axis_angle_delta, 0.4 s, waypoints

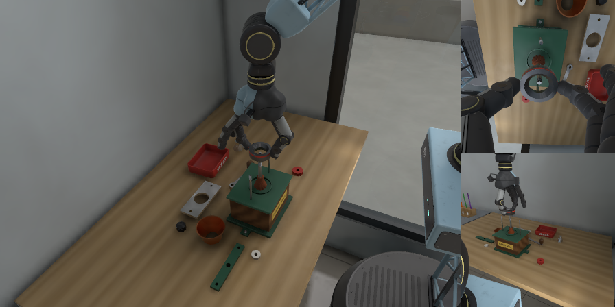R 571 126 239, 0 0 -100, 99 -13 0, 53, tips 0 -38 176, 30 97 175, 0 38 177, -30 97 175. Camera 366 763 767, 32 -70 -63, -93 -37 -6

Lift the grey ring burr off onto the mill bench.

position: 0.5 -4.1 2.0; rotation: -0.04 -0.98 0.19 0.5; gripper: 3.9; thumb: 0.0 1.0 -0.2; index: 0.0 -0.3 0.2; middle: 0.0 -1.5 -0.3; ring: 0.0 -0.3 0.1
